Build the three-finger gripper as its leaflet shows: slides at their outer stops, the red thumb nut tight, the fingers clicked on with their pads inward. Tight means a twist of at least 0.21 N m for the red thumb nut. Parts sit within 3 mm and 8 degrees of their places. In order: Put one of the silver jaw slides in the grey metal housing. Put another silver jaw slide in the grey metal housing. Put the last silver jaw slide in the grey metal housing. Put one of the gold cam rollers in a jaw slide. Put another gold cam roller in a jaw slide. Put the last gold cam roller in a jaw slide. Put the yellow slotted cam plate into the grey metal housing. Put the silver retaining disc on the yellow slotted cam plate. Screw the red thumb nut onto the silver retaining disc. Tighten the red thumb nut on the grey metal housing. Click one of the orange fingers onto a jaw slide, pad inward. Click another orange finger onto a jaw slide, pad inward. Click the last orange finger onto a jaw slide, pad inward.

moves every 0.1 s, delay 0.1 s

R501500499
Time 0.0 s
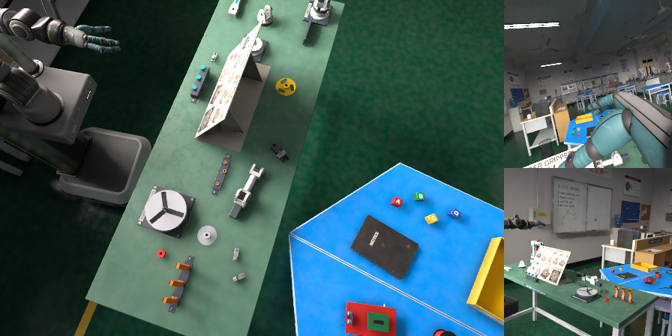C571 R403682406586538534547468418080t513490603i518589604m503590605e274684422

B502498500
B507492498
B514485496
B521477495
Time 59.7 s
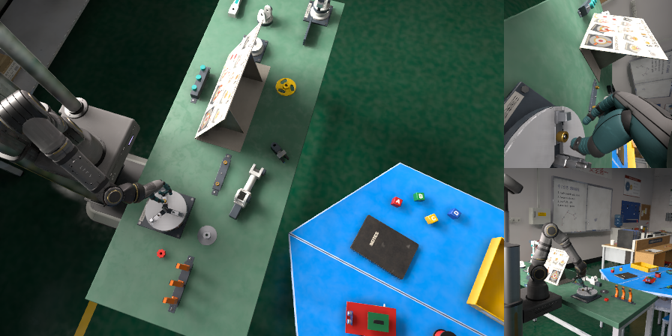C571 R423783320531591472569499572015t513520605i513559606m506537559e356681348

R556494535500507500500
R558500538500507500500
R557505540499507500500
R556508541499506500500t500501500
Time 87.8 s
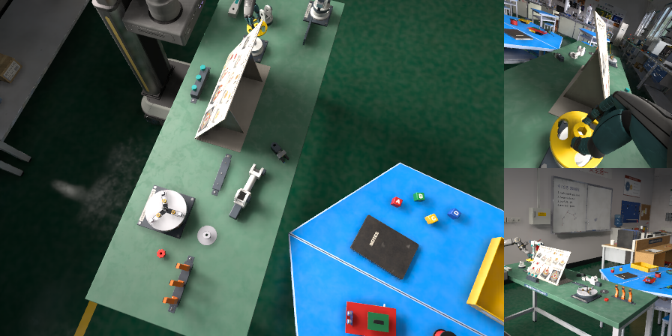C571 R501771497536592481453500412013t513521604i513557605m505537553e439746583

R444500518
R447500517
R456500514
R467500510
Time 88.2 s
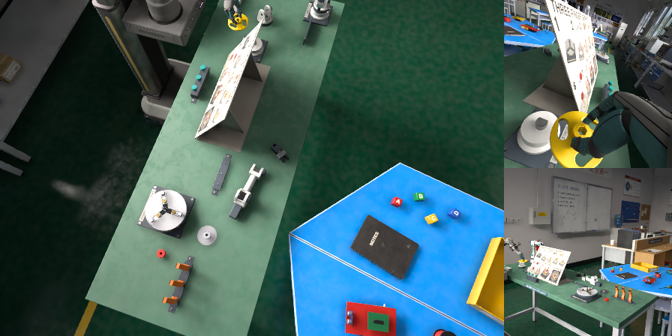C571 R482771504536592481453500412013t513521604i513557605m505537553e422749590

R480499505
hold
Rt500506498i501493498
Rt500504499i501496499m500500501
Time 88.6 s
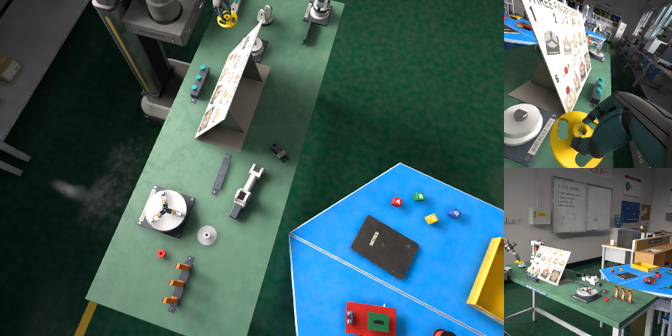C571 R473771507535592481453500412013t513521604i513557605m505537553e412751592

Rt500503499m500500502
Rm500500503
Ri500496499 B500497500
B500491500
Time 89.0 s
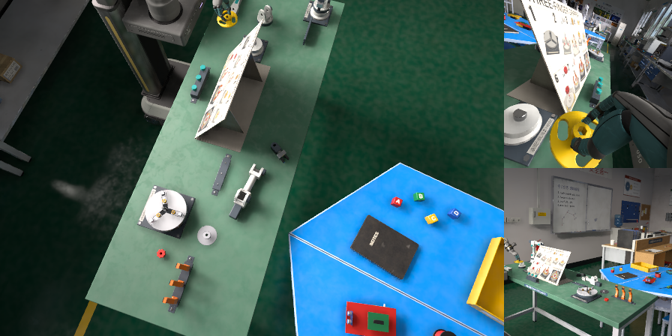C571 R473771507535592481452500412014t513520604i513557605m505537555e412751592

B499484500
B499477500
B499471500
B499465500
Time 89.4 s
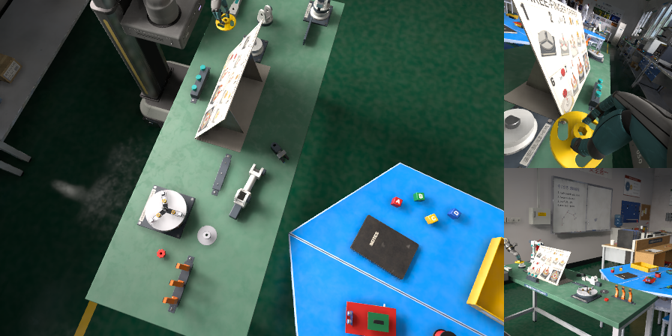C571 R471771502535592481452500412014t513520604i513557605m505537556e410751586

B498459500
B498453500
B497447500
B497442500
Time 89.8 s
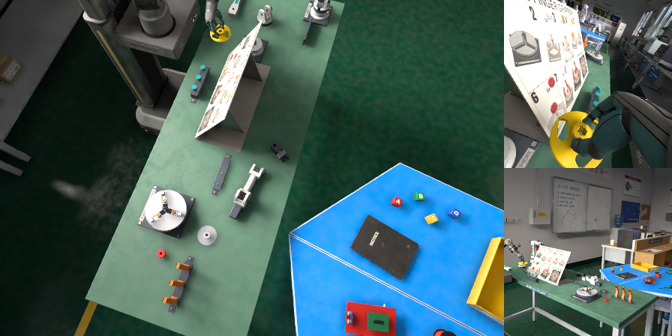C571 R465771486535592481452500412014t513520604i513557605m505537556e405751571

B497438500
B498434500
B497431500
B497428500
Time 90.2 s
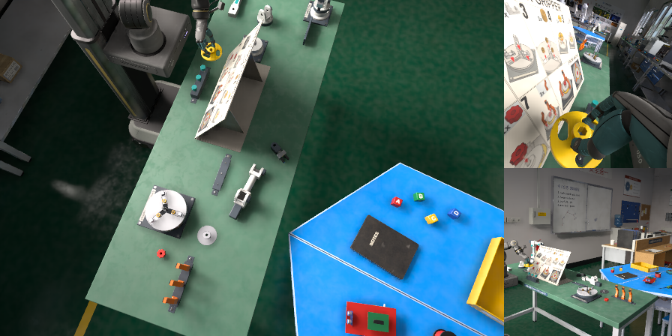C571 R457771463535592481452500412014t513520604i513557605m505537556e396751548

R500500499 B497426500
B497424500
B496423499
B496422499
